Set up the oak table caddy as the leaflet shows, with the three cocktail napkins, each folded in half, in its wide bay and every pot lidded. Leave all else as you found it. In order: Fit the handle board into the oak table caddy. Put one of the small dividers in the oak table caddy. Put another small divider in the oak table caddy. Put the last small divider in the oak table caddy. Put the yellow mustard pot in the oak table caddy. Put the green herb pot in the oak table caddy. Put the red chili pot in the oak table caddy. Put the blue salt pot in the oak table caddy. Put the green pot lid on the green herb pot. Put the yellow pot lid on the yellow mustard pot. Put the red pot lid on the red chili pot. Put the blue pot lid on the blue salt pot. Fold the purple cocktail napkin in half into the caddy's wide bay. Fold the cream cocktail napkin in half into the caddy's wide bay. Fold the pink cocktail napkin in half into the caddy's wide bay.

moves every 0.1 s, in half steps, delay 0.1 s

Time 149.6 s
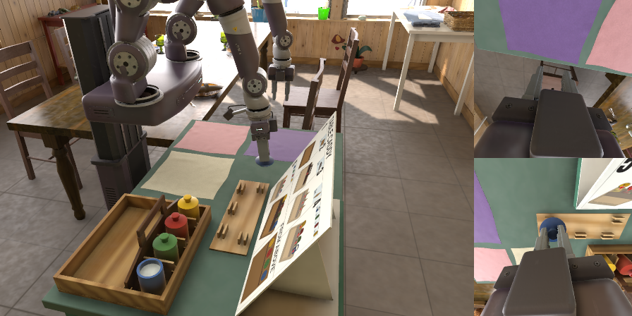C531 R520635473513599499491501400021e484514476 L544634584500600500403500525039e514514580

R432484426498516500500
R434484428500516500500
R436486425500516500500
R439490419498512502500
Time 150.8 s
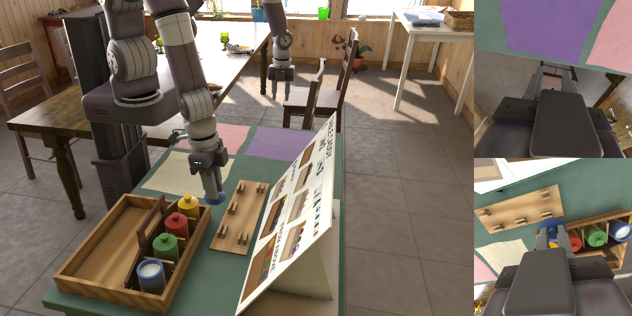C531 R487631423512599497467501405021e460511450 L544634584500600500403500525039e514514580

R455498408498506502500
R455498410498506500500
R453498412498508500500
R446500421
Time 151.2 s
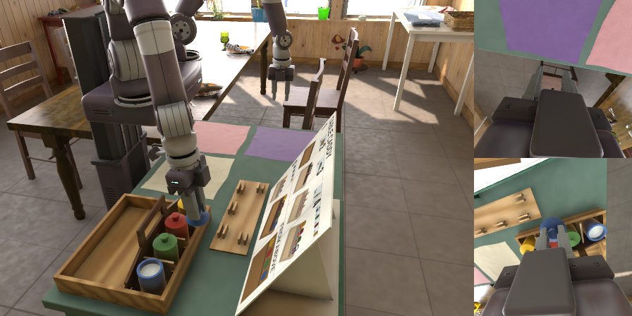C531 R477631402512599496462501407021e453515438 L544634584500600500403500525039e514514580

R438500427498506502500
R431504440
R425508450
R432518466
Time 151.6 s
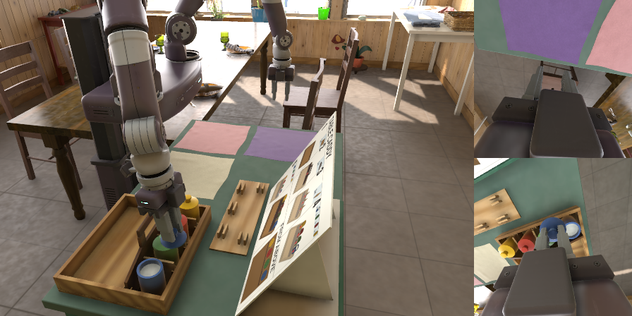C531 R466631389511599496459501409021e448518432 L544634584500600500403500525039e514514580

R445524477
R465520488
R482512497
hold
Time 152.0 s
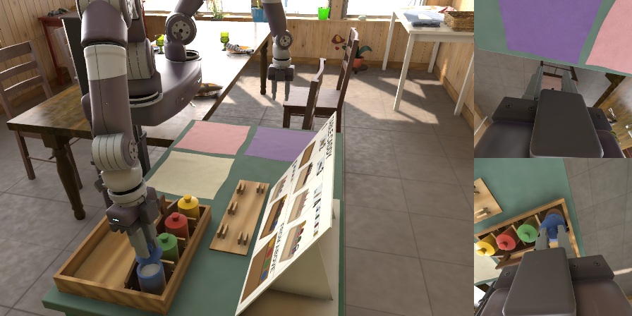C531 R455636384511599495459500409021e443522427 L544634584500600500403500525039e514514580

hold
hold
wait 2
R498498504
hold
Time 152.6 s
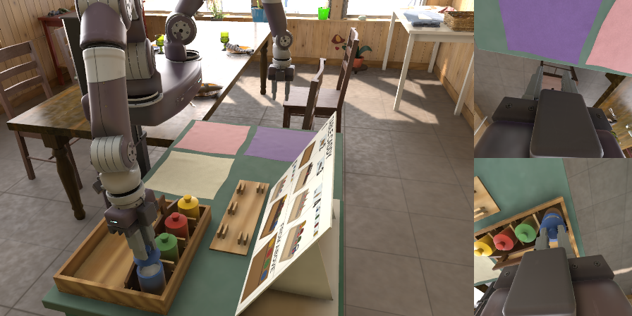C531 R455637384511599495459500409021e442522427 L544634584500600500403500525039e514514580

hold
hold
hold
R500500502
R500504502
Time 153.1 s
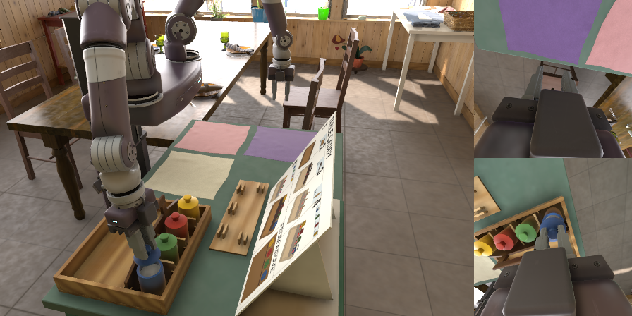C531 R455637384511599495459500409021e442522427 L544634584500600500403500525039e514514580

R498506502
R498508502
R498510502
R498510502
